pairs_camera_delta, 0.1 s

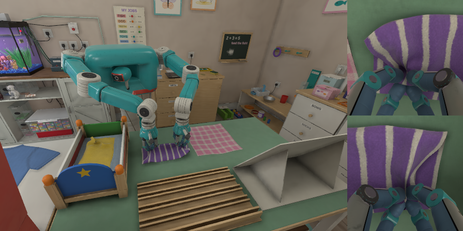R -115 156 764, -3 87 50, -86 -27 43, 4, tips 0 -9 120, 9 0 124, 0 8 124, -9 0 123. L 36 141 795, -3 87 49, -52 41 -75, 6, tips 0 11 122, 12 0 124, 0 -8 123, -10 0 123. Base. Camera 546, 3 -87 -50

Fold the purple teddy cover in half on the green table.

R: position x=-1 y=+7 z=+5 grip=-4 thumb thumb_x=+0 thumb_y=+10 thumb_z=-6 index index_x=-25 index_y=+0 index_z=-18 middle middle_x=+0 middle_y=-27 middle_z=-19 ring ring_x=+23 ring_y=+0 ring_z=-16 | L: position x=+0 y=+7 z=+5 grip=-6 thumb thumb_x=+0 thumb_y=-14 thumb_z=-8 index index_x=-27 index_y=+0 index_z=-18 middle middle_x=+0 middle_y=+22 middle_z=-16 ring ring_x=+24 ring_y=+0 ring_z=-17 | base forward=+0 left=+0 turn_left=+0.0
